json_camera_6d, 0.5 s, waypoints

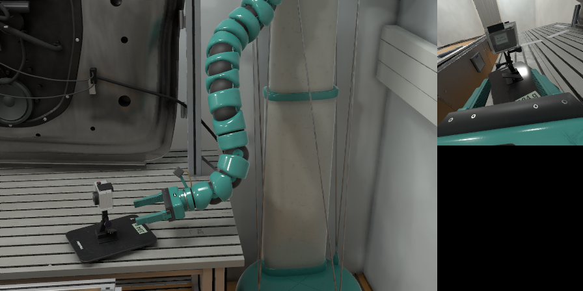R -220 185 1556, -97 24 -11, -19 -39 90, 86. Camera 883, 1 -92 -40
{"arm": {"position": [-0.220, 0.185, 1.556], "rotation": [-0.173, -0.890, -0.422, -0.194, -0.389, 0.900], "gripper": 0.086}}

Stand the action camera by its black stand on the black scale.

{"done": true}
